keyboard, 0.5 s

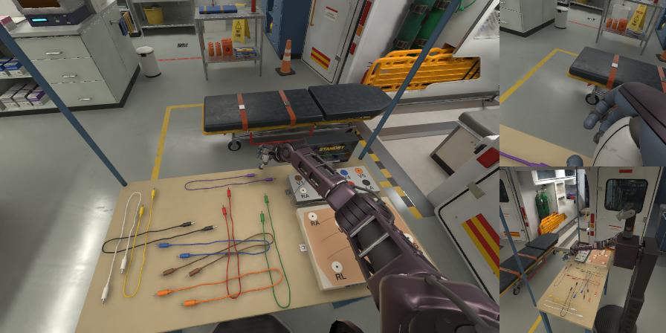R 29 581 520, -50 87 -5, -9 0 100, 19, tips 14 18 91, 14 61 92, 6 37 62, -8 34 55, -18 32 50. Base. Head -7 49. Camera 1508, 0 76 65, 100 0 0

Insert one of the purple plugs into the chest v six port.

> d1 f41 x1
